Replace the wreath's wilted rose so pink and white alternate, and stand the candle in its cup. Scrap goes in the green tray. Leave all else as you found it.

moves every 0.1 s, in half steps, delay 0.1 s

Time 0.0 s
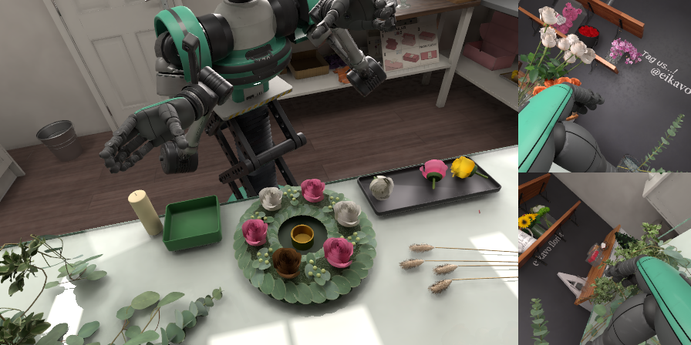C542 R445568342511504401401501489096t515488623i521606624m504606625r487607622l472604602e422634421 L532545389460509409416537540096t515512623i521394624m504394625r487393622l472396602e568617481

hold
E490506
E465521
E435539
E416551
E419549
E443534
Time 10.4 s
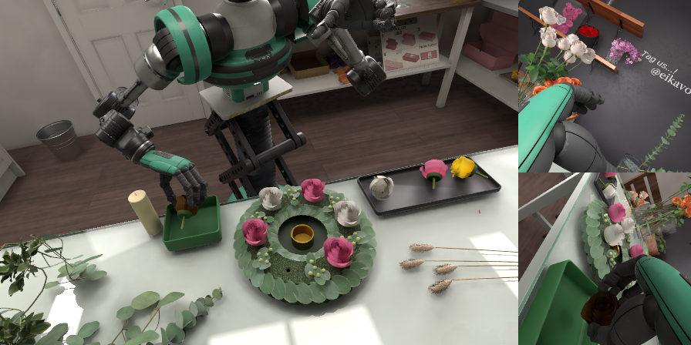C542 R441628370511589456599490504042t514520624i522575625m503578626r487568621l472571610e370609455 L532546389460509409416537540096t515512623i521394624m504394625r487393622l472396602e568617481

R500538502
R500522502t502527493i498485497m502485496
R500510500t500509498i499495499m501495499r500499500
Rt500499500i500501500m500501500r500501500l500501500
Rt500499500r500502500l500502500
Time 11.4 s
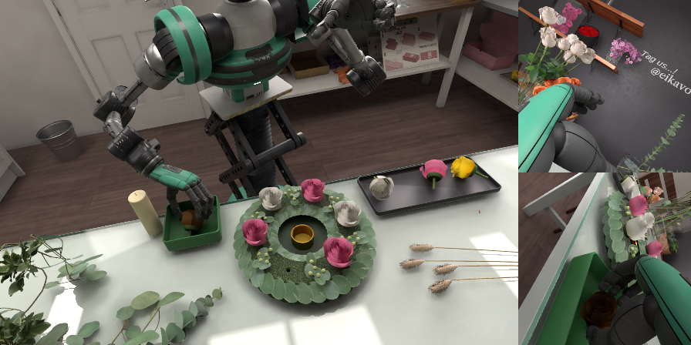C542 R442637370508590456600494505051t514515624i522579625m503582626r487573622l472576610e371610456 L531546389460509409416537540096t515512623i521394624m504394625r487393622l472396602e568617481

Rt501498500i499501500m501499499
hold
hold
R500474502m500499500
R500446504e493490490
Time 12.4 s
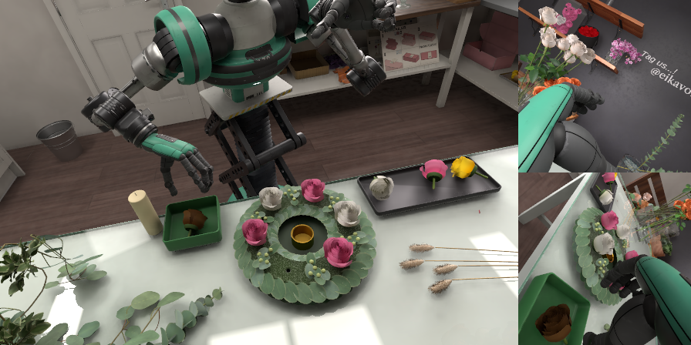C542 R447615371508591460600493505062t515508624i521585625m504585625r487586622l472589609e368605447 L531545389460509409416537540096t515512623i521394624m504394625r487393622l472396602e568617481

R613456495524498502500t500498500i500502500m500502500l500501500
R617466494526500502500t500496500i500504500m500504500r500504500l500504499
R611472495524500502500
R572484497516500499500 L500498502
hold
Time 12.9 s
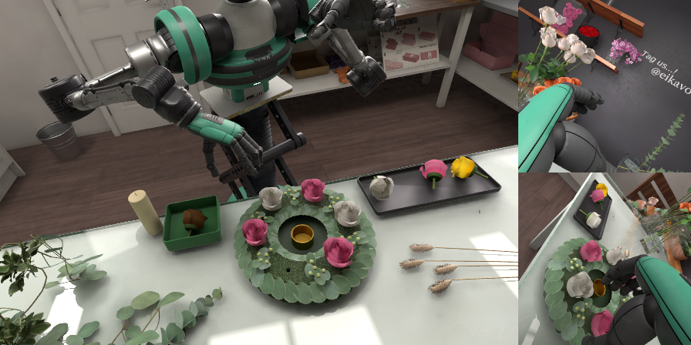C542 R474606371504598481600497504071t515504624i521590625m504590625r487590622l472591609e372577414 L532546389461509409416537540096t515512623i521394624m504394625r487393622l472396602e568617481

R502500500e504512500
Re502518502
R500500500e502518500
Re502520500
Re504530498
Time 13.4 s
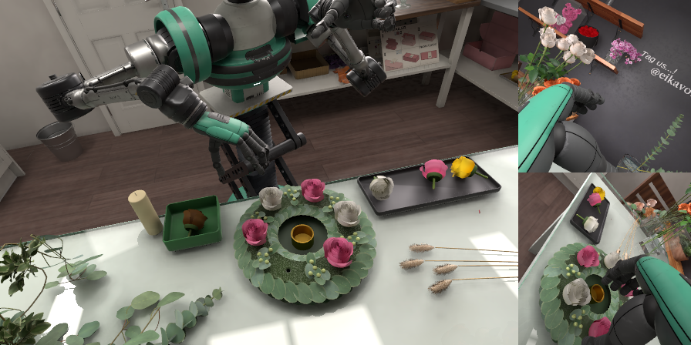C542 R475606371505598482600495504072t515504624i521590625m504590625r487591622l472591609e374574411 L531545389460509409416537540096t515512623i521394624m504394625r487393622l472396602e568617481

Re508538497
R500500502e512546495
Re520560493
Re526568494
R502500500500498500500e532572494
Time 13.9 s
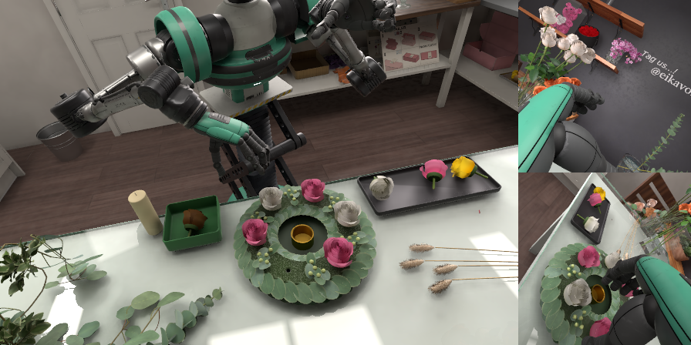C542 R475606371506598482600495503072t515504624i521590625m504590625r487591622l472591609e377585410 L531546389460509409416537540096t515512623i521394624m504394625r487393622l472396602e568617481

R512500501504498500500t500499500i500501500m500501500r500501500l500502499e537558486
R540496501510500501500e548524463
R566492498516500503500e564504444
R586492496520500503500
R604494497522498501500
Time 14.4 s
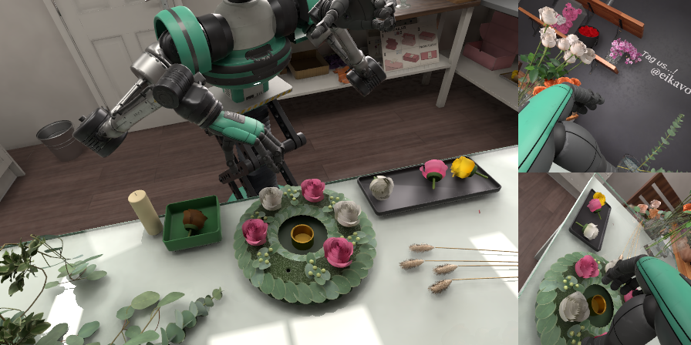C542 R484605371504599489600496504073t515503624i521591625m504591625r487591622l473590609e388596403 L531545389461509409416537540096t515512623i521394624m504394625r487393622l472396602e568617481

R616498498526498502500
R620500498526498502500
R622504498526500502500
R620510498526500502500
R618516498526500502500
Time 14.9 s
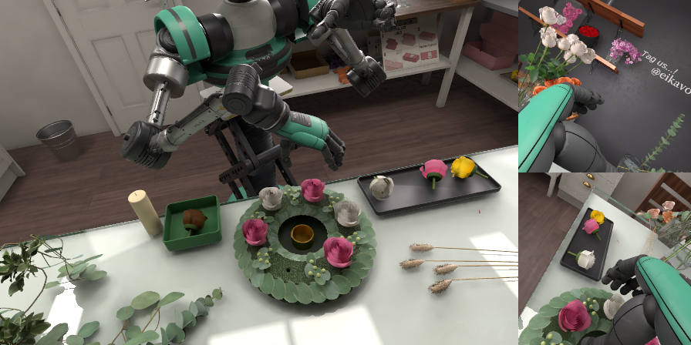C542 R514605371501599512600498504073t515503624i521591625m504591625r487591622l473590609e420600390 L531546389461509409416537540096t515512623i521394624m504394625r487393622l472396602e568617481

R617520496526500502500
R617524496526502502500
R617530496526502500500
R606530497524502500500
R584528497518500499500
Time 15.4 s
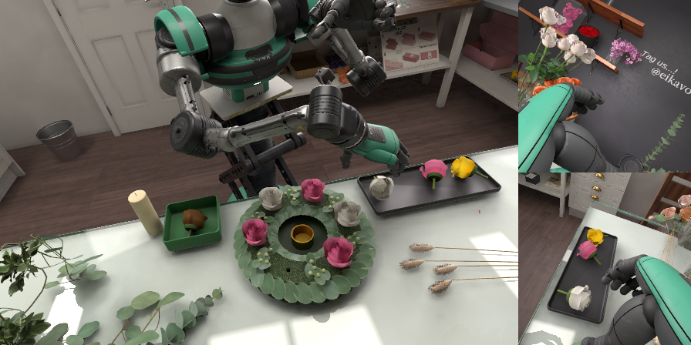C542 R543611371498594535600500504074t515503624i521591625m504591625r487591622l473590609e451596390 L532545389461509409416537540096t515512623i521394624m504394625r487393622l472396602e568617481

R560520498512500499500
R536514498508502499500
R518506497
hold
hold
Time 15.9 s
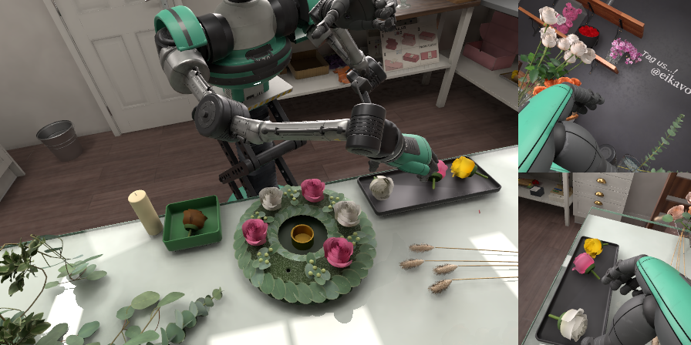C542 R555614371498590544600500504074t515503624i521591625m504591625r487591622l473590609e466590394 L532545389460509409416537540096t515512623i521394624m504394625r487393622l472396602e568617481

hold
R497518508496502500500t500499500l499504499
R495536520492506499500
R492556530490508499500
R492566532490506499500t500502500r500499500l500499500
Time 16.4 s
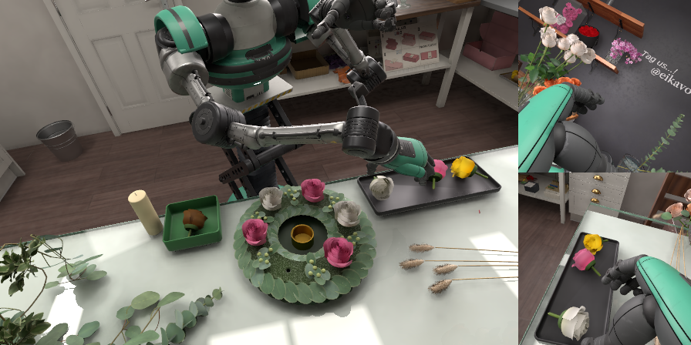C542 R554619373500592540600500501074t515502624i521591625m504591625r487591622l472593608e463594394 L532546389460509409416537540096t515512623i521394624m504394625r487393622l472396602e568617481

R494566528494504500500i500499500m500499500l500499500
R498560524496502500500i500498500m500498500r500498500l500499501
R501550518t500505500i500497500
R499542514t500501500i500499500
R499526508
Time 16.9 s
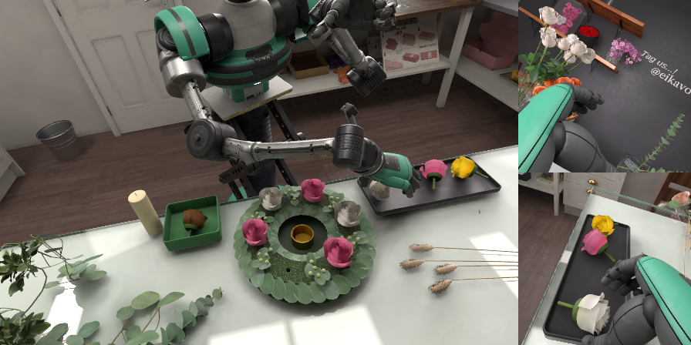C542 R554634379501593536600500499068t515506624i521589625m504589625r487590622l472592608e457606396 L532545389460509409416537540096t515512623i521394624m504394625r487393622l472396602e568617481

R500516504
R500506502
hold
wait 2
Rt500506500i500495500m500494500r500494500l500492501
Rt500512500i500489500m500489500r500489500l500487501
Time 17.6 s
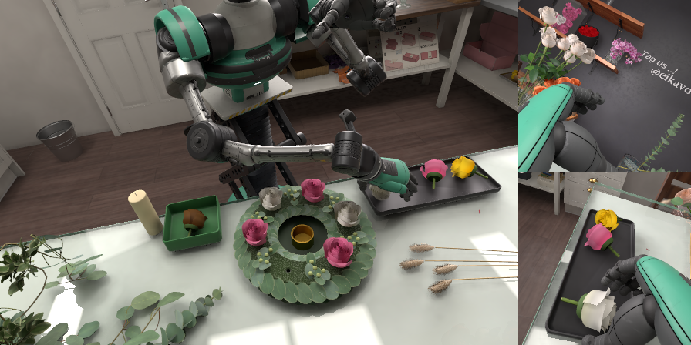C542 R554637380501593536600500499069t515505624i521589625m504589625r487590622l472591608e456608397 L531545389460509409416537540096t515512623i521394624m504394625r487393622l472396602e568617481

Rt500513500i500488500m500488500r500488500l500487500
Rt500511500i500488500m500488500r500488500l500489500
Rt500510500i500490500m500490500r500493500l500496500
Rt501512498i500494499m500499499r500498500l501500500
Rt502527493i499489497m501497498l500502500
